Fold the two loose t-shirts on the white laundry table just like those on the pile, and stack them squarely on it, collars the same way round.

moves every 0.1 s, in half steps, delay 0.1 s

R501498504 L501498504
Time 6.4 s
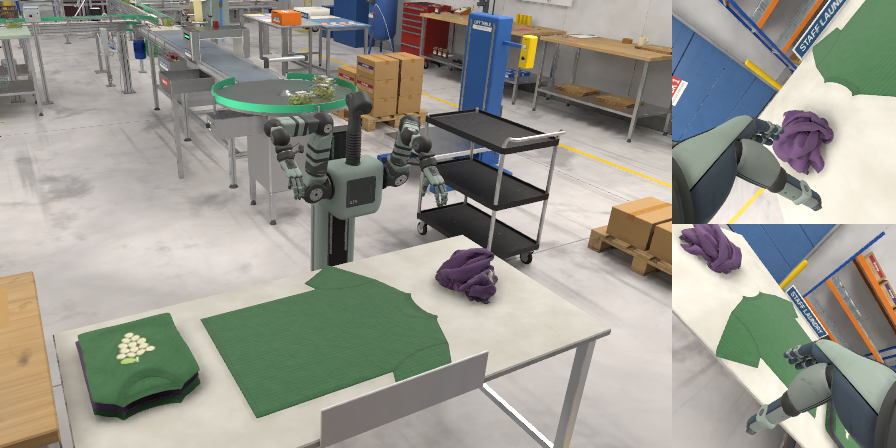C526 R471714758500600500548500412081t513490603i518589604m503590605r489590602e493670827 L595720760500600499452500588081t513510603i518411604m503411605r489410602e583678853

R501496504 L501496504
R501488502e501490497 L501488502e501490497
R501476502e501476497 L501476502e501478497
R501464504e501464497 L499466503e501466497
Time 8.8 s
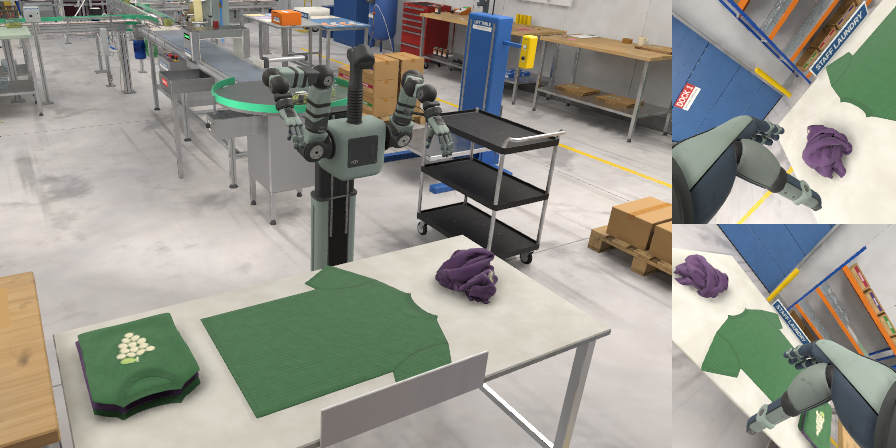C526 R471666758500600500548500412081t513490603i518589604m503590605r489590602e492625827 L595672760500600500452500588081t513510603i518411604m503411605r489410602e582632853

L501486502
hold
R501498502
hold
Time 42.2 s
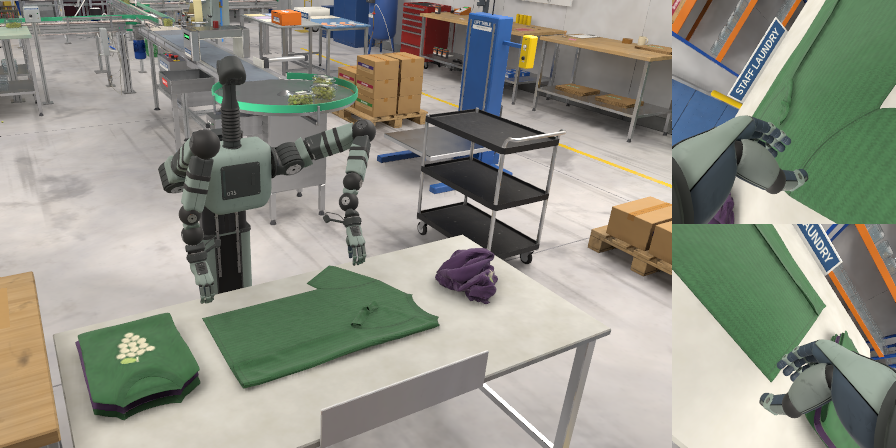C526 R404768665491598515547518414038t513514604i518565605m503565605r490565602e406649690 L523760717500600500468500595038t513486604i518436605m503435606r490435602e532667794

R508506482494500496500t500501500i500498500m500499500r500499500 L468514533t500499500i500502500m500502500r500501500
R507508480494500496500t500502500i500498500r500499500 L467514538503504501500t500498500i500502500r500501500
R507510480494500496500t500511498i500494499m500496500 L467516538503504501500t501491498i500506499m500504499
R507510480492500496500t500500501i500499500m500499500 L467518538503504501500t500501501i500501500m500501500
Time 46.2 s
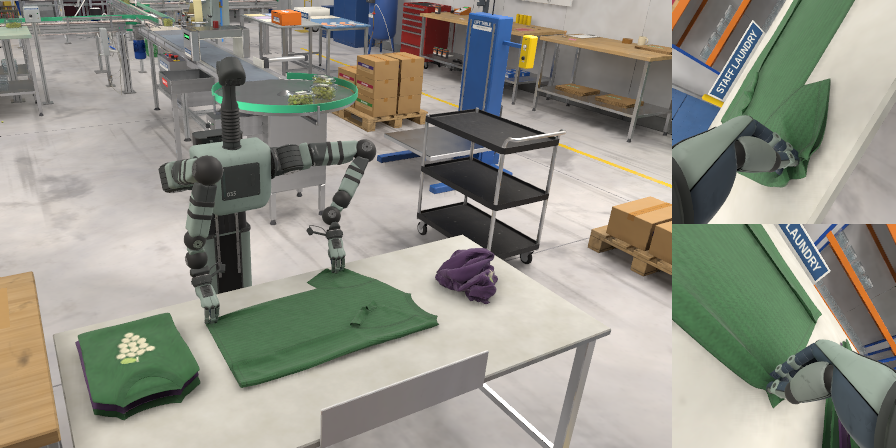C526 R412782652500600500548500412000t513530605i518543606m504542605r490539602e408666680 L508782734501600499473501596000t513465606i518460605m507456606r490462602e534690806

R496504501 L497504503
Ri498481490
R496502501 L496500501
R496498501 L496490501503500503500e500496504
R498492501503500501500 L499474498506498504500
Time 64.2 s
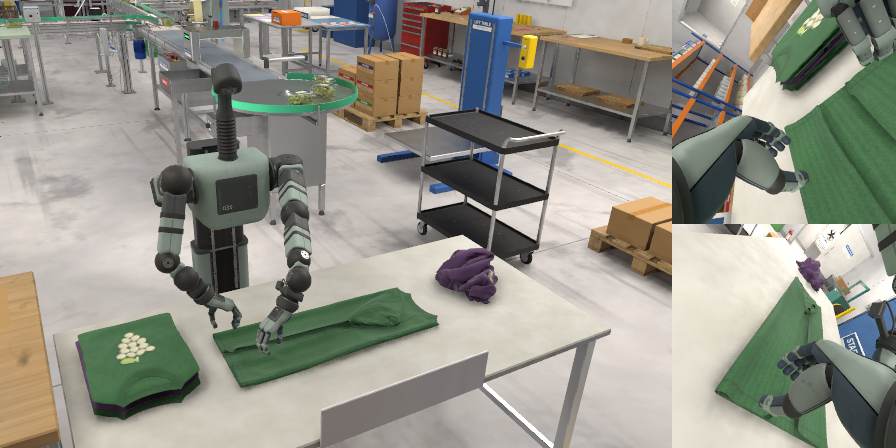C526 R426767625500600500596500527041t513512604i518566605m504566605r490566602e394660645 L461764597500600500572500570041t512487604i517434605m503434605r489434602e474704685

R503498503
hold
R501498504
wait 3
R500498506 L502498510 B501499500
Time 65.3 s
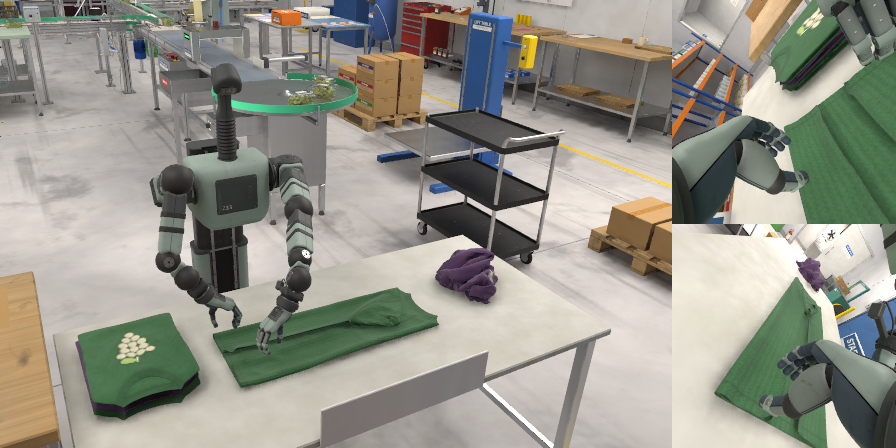C526 R426766626501600500596500527041t513512604i518566605m504566605r490566602e395660644 L461764598501600500572500570041t512487604i517434605m503434605r489434602e478698684

R503500525 L502498527 B510494500
R502500529 L502498529 B511493500
R503498531 L503498531 B512493500
R504498533 L503498535 B513492500
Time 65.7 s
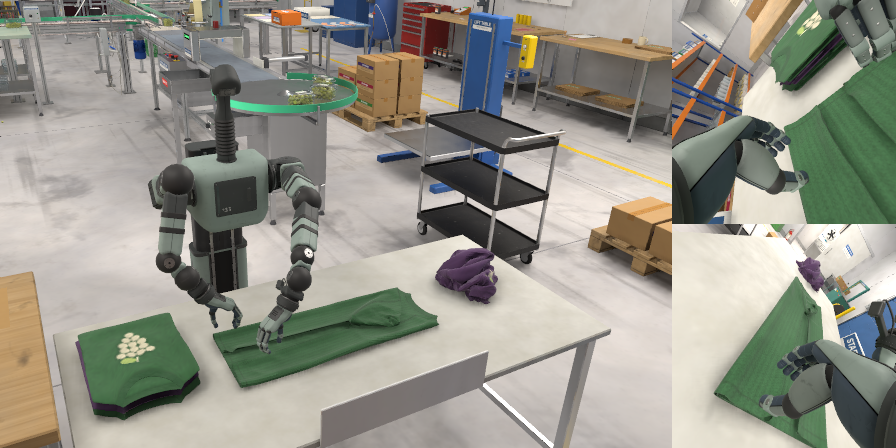C526 R426767625500600500596500527041t513512604i518566605m504566605r490566602e396658641 L461764598500600500572500570041t512487604i517434605m503434605r489434602e484689681

R503498535 L503498537 B514491500
R503498535 L503500535 B513491500
R502498533 L502498533 B513491500
R502498533 L503498535 B513492500
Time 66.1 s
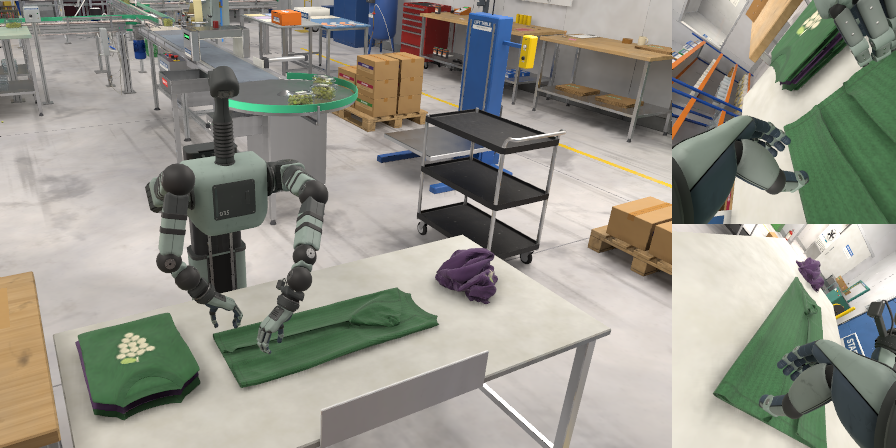C526 R426766626500600500596500527041t513512604i518566605m504566605r490566602e397656637 L461764598500600500572500570041t512487604i517434605m503434605r489434602e489682677

R502498533 L504498535 B513492500
R503500531 L503498531 B512492500
R504500528 L502498529 B511493500
R501500525 L501498525 B510494500
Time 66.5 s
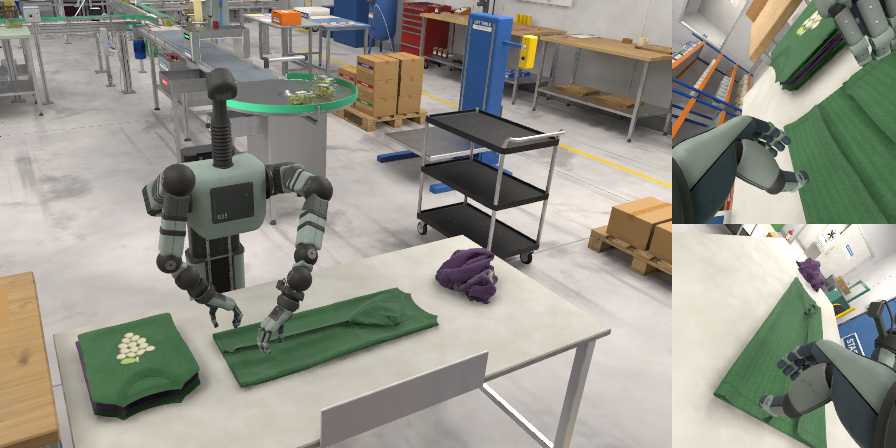C526 R426766626500600500596500527041t513512604i518566605m504566605r490566602e399655632 L462764598500600500572500570041t512487604i517434605m503434605r489434602e492677673

R500498523500498500500 L502498523 B508495500
R502498516 L501498519 B506496500
R500498513 L501498515 B505497500
hold
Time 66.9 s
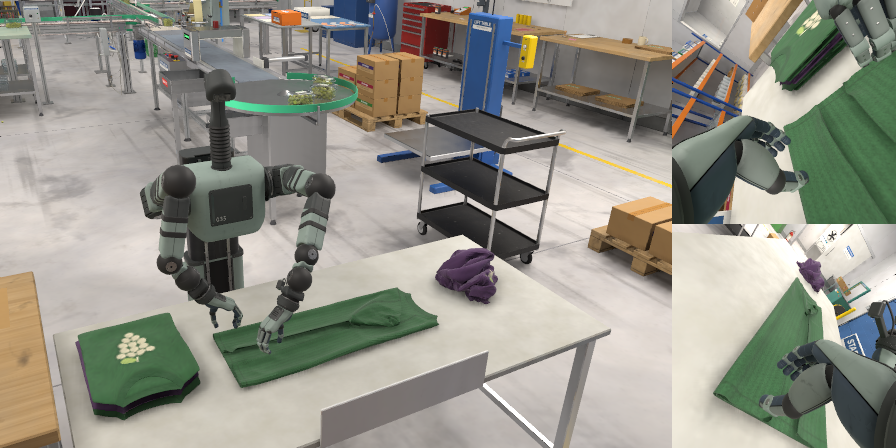C526 R426767625500600500596500527041t513512604i518566605m504566605r490566602e400655629 L461764598501600500572500570041t512487604i517434605m503434605r489434602e494674670

R500498504
hold
hold
hold
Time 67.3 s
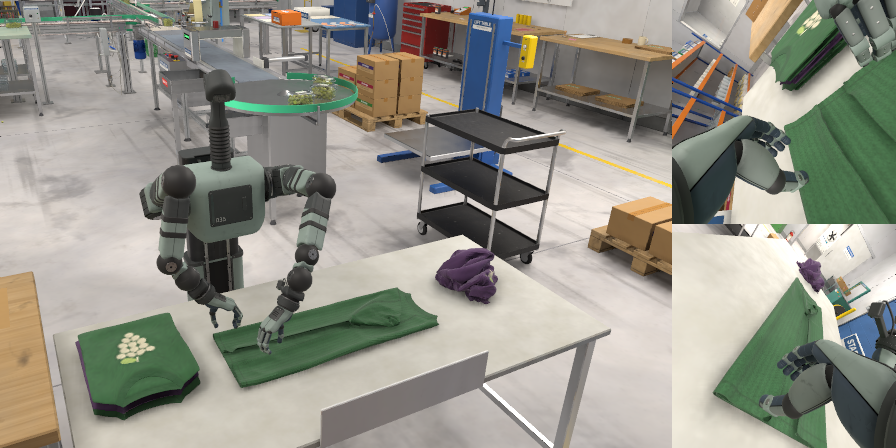C526 R426766625500600500596500527041t513512604i518566605m504566605r490566602e400654628 L462764598501600500572500570041t512487604i517434605m503434605r489434602e494674670

R501500502
hold
hold
hold
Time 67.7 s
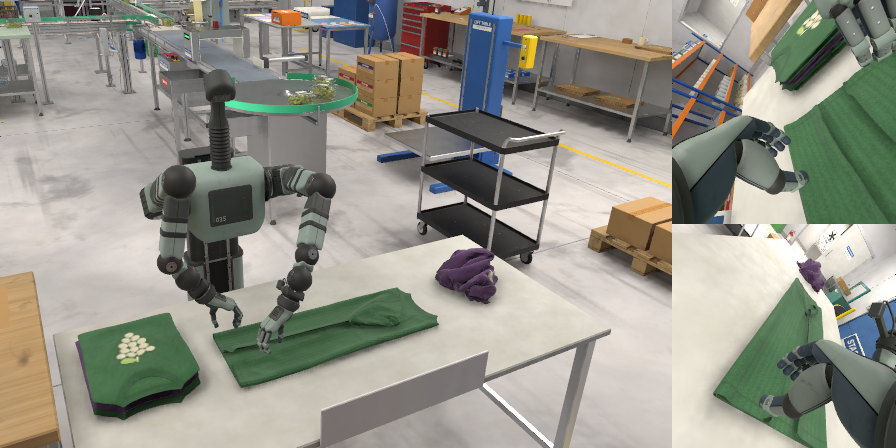C526 R426767625500600500596500527041t513512604i518566605m504566605r490566602e400654628 L462764598500600500572500570041t512487604i517434605m503434605r489434602e494674670

R499500503500498500500 L490500497500502500500
R499502503500496500500 L482504492500506500500
R499504503500492500500 L469508486500510500500
R500506504500490500500 L463508480500512500500
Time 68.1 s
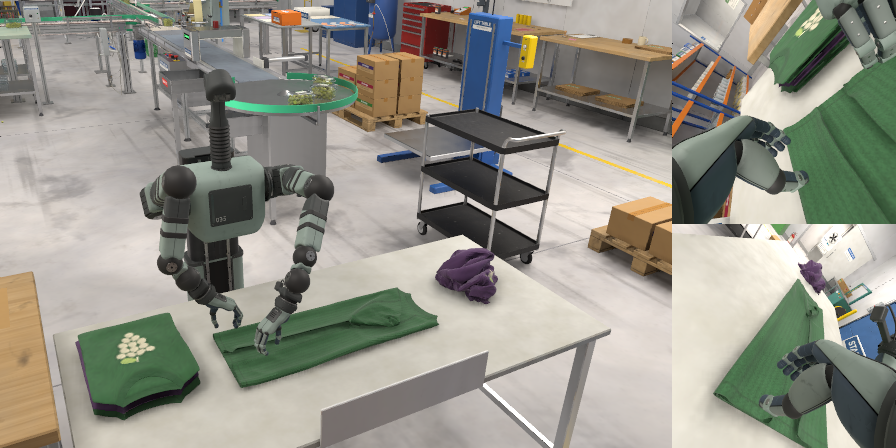C526 R426767626500600500596500529041t513512604i518566605m504566605r490566602e400655628 L459765597500600500574500568041t512487604i517434605m503434605r489434602e493675669

R498508505500488500500 L457510478500514500500
R498510505500486500500 L457512478498516501500
R500512504498484501500 L460516479498520501500
R501514504498484501500 L465520481500522500500
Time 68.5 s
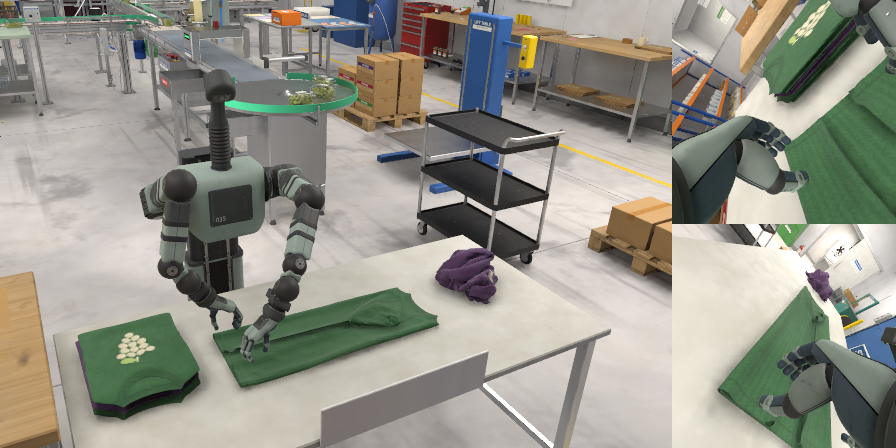C526 R426769626500600500592500538041t513512604i518566605m504566605r490566602e401657627 L450768591500600500581500559041t512487604i517434605m503434605r489434602e486681665

R500522504500486500500 L472528487500518500500
R501532502500488500500 L478538493500512500500
R501540504500492500500 L488544496500508500500
R501542504 L496544500
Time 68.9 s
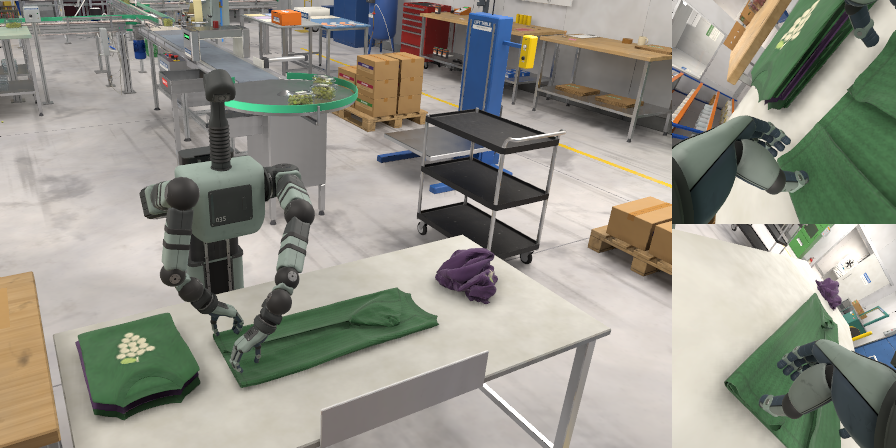C526 R426775626500600500588500547041t513512604i518566605m504566605r490566602e402662625 L445775588500600500587500549041t512487604i517434605m503434605r489434602e479692662

R501538502 L499536503498502501500
R501528502 L500524504
L500510504
R499504503t500501500
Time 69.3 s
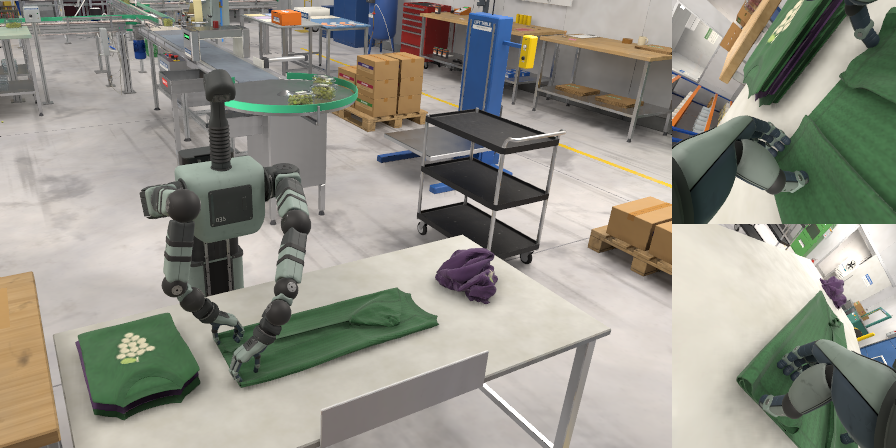C526 R426782626500600500588500548041t512512604i518565605m504565605r490566602e403669622 L444781588500600500588500548041t512487604i517435605m503434605r489434602e476700661

R499504503
L501504504
Lt500499500
Rt500502500i500498500m500498500r500498500 Lt500498500i500501500m500501500r500502500
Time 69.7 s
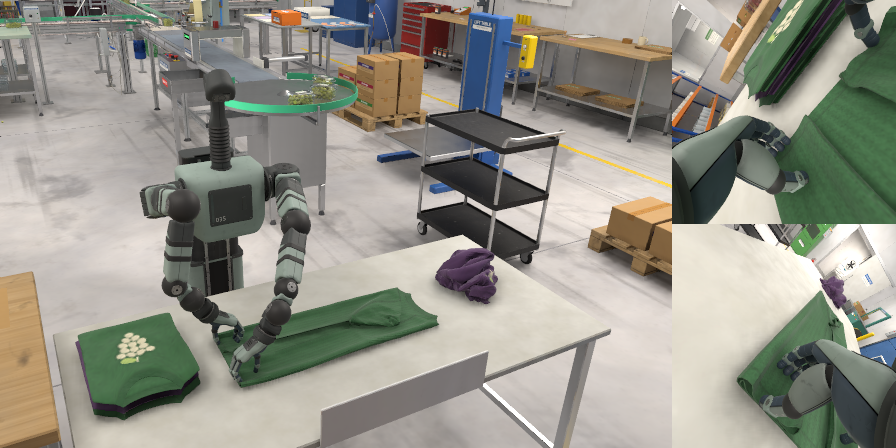C526 R426782627500600500588500548041t512512604i518565605m504565605r490566602e403669622 L444781588500600499588501548041t512487604i517435605m503434605r489434602e476701661

R501502502t500505500i500495500m500495500r500495500 L502502506t500495500i500505500m500505500r500505500
R503502503 L505502507t500495500
R504502505t500505500i500495500m500495500r500495500 L507502508t500495500r500505500
R504502505t501505500i500494500m500495500r500495500 Lt500495500i500505500m500504500r500505500
R503502503m500495500r500495500 L507502506m500504500r500505500
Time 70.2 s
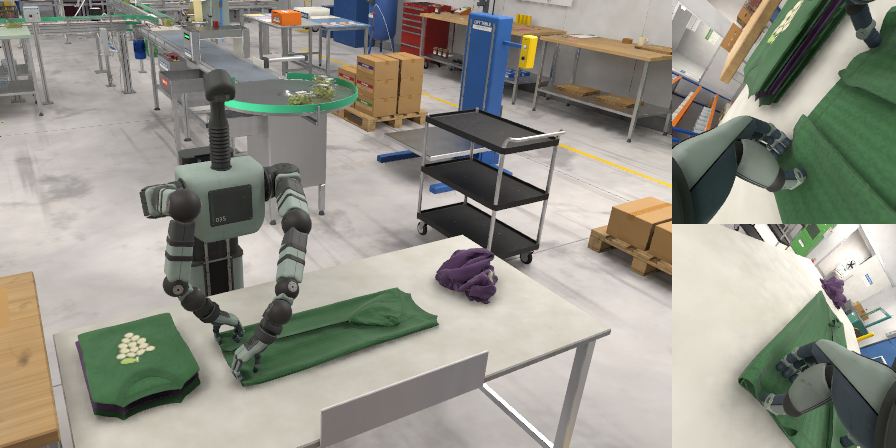C526 R427782627500600500588500548033t512515604i518560605m504560605r490561602e403669622 L445781588500600499588501548032t512483605i517439605m503439605r490439602e477701661

R503502503t501504500i500494500m500495500r500495500 L507502506t500495500i500505500m500504500r500505500
R503502503t500504500i500494500m500495500r500495500 L507504506t500495500i500505500m500504500r500505500
R503502503t500505500i500494500m500495500r500495500 L505504509t500495500i500505500m500504500r500505500
R503504503t500505500i500493500m500495500r500495500 L507502508t500495500i500505500m500504501r500505500
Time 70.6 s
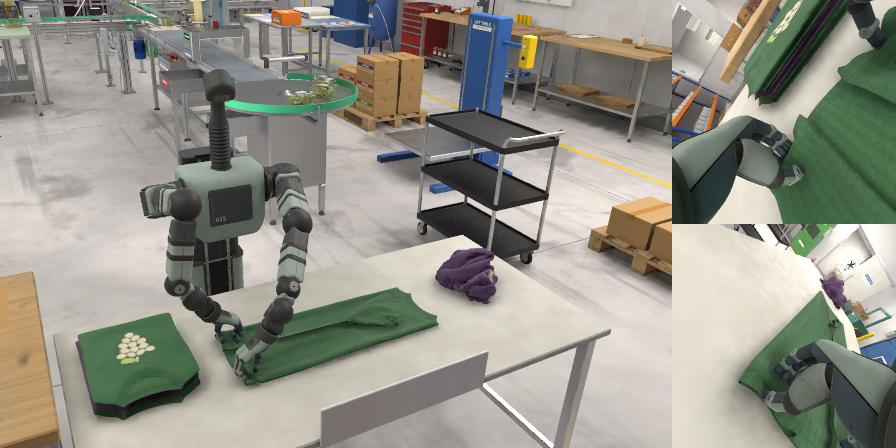C526 R428782627500600500588500548024t512518604i518555606m504555605r490555602e404669623 L446781589500600499588501548023t513479605i517444605m503444605r490445602e477700662

R503504503t500505500i500493500m500495500r500495500 Lt500495500i500505500m500504501r500505500
R503502503t500506500i500493499m500495500r500495500 L507504506t500494500i500505500m500505500r500506500
R503504503t500506500i500492499m500495500r500495500 L507504508t500494500i500506500m500506500r500506500
R504504505t501507500i500492499m500494500r500495500 L507504508t500493500i500506500m500506500r500506500
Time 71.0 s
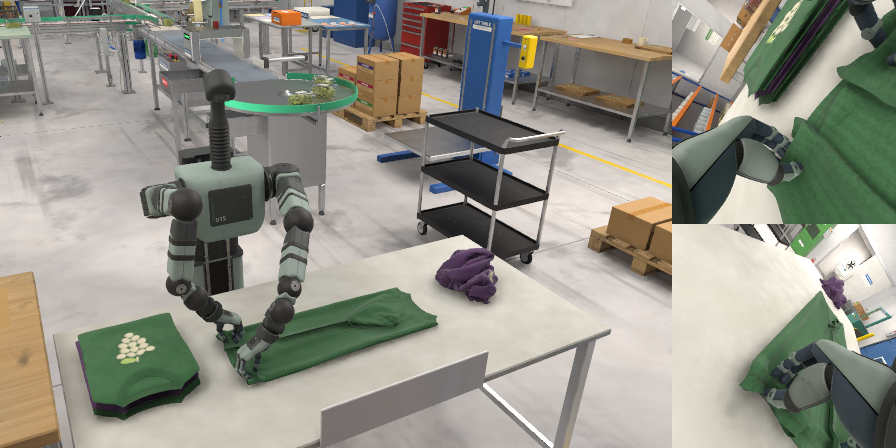C526 R429782628500600500588500548015t512522605i518548606m504550606r490549602e404669623 L447781589500600499588501548014t512475605i517448606m503448605r489452602e478699662

Rt501505499i500493499m500494499r500495500 L507504506t500493500i500507500m500505500r500506500
R501504504t501503499i500493498m500494499r500495500 Lt501492499i500508499m500506499r500506500
Ri500494498m500493499r500495500 Lt501491499i500509498m500506499r500506499
Rr500495500 Lt501496499i500505499m500506500
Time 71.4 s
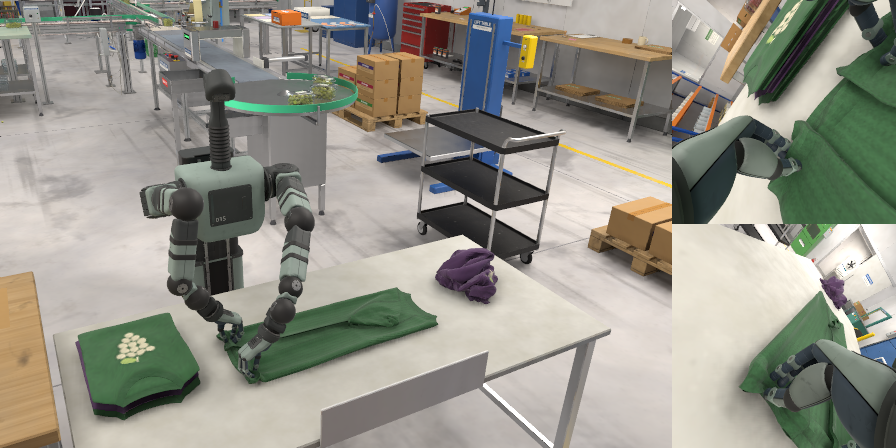C526 R429782628500600500588500548010t512521605i518543606m504544606r490543603e405669623 L447781589500600499588501548006t512471606i518452607m503454606r489458603e479699662

Rm500494500r500496500 Li500503499m500506500
Rt502516497i499495498m500497498 Lm500507499
Rt503527491i498489495m500494496r500498499 Lt501486496i499508497m501503497
R498504501t505536485i497484492m501491494 Lt503474491i499514495m501506496
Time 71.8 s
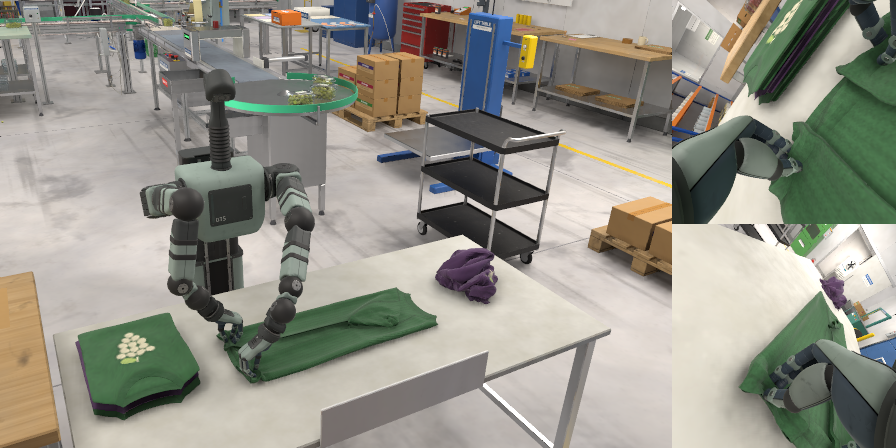C526 R429782628500600500588500548006t512522605i518540605m503541606r490540603e405669623 L447781589500600499588501548005t512473606i518454606m503458607r489461602e479699662

Lt504464483i498520491m501508494
Rt505533485i499483491 Lt505463481i498520490m501510494
Rt505534485i498482491m502490495
hold
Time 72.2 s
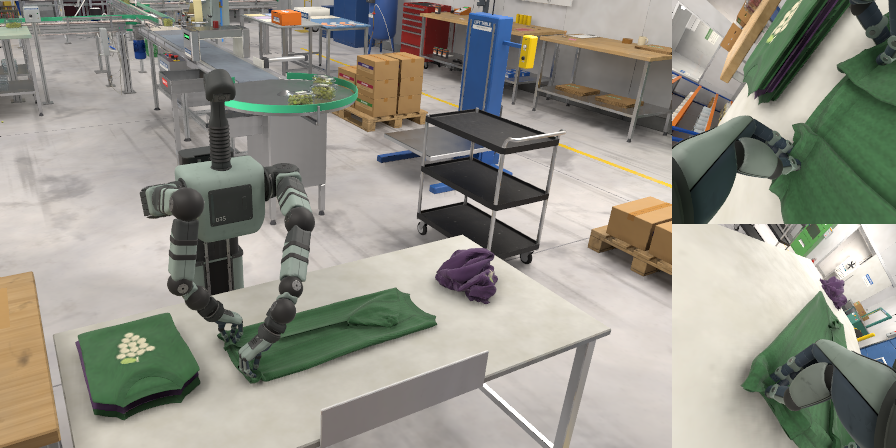C526 R429782628500600500588500548003t512525605i517540605m502541605r489540603e405669623 L448781589500600499588500548002t512470606i518456606m504456606r489461602e479699662

Rt505534484i498482490m502489494
Rt505535484i498481490
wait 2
R501502502 L502502506
R503492503 L505492509
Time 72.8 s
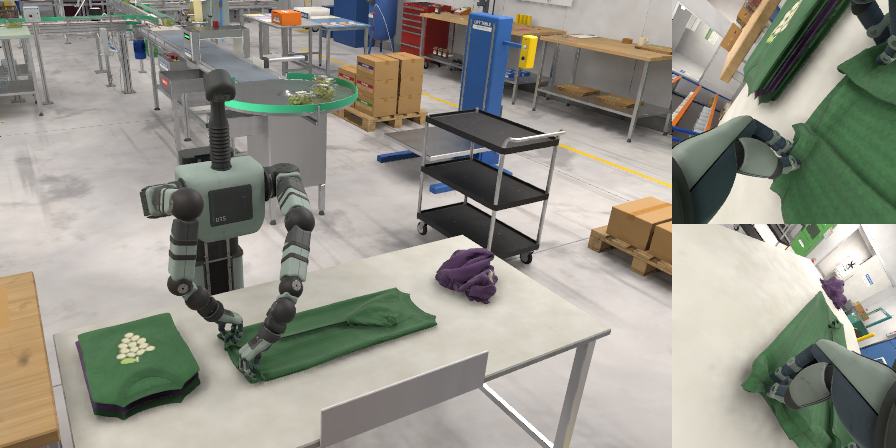C526 R429782628500600500588500548003t512525605i517540605m503541606r489540603e405669623 L448781589500600499588500548002t513470606i518456606m506456606r489461602e479699662

R509478507 L511478511
R518460513 L518460513
R523448517 L526446518
R532446522 L532444522
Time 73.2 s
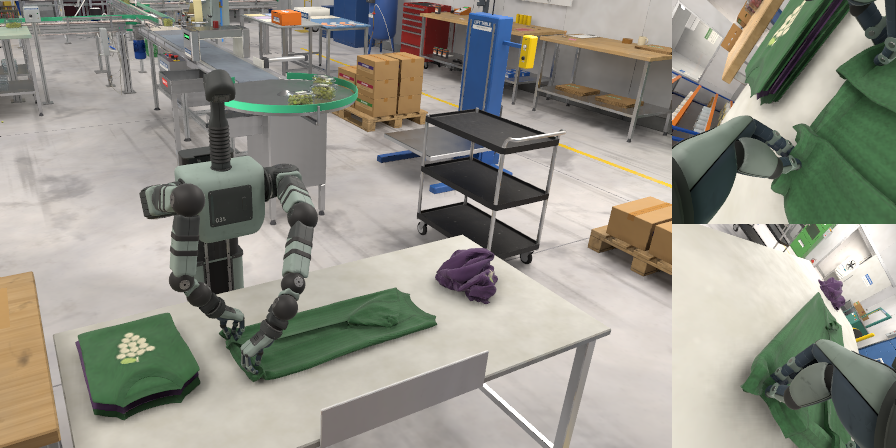C526 R431777629500600500588500548002t512525605i517540605m503541606r489540603e406665626 L450777591500600500588500548002t513470606i518456606m506456606r489461602e482693662

R537450525 L537448525
R541454523 L541452525
R543456522e497464527 L543454524
R543456524e495464526 L541456525
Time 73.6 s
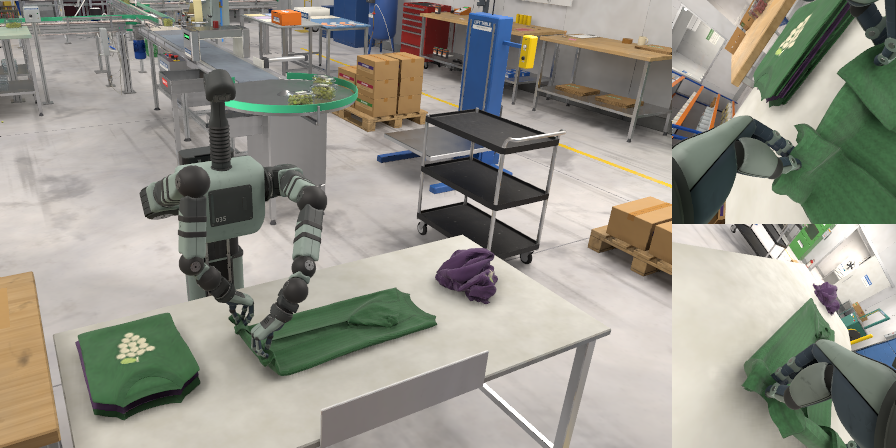C526 R439767633500600500588500548002t512526605i517540605m503541606r489539602e409655634 L457766595500600499588500548002t513470606i518456606m506456606r489461602e489681666

R541454525e491466522 L541456525
R542456527e491468521 L542456527
R541456525e494474524 L544458526
R543456524e496476525 L542458527
